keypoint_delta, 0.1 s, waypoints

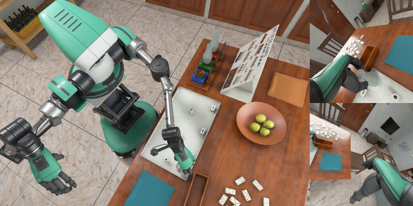R -378 657 97, -1 100 0, 53 1 -85, 96, tips 15 -12 123, 21 106 124, 4 106 125, -13 107 122, -28 104 102. L 35 951 159, 0 100 1, -54 0 84, 38, tips 15 -19 124, 24 -72 126, 6 -73 125, -10 -40 66, -22 -39 60. Base. Camera 1092, -9 88 47, 99 10 0

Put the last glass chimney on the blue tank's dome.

R500500500501500500501499500t500500500i500500500r500500500 L500501500503500496498500505t500497500i500504500m500504500r500500500l500500500 B500500500
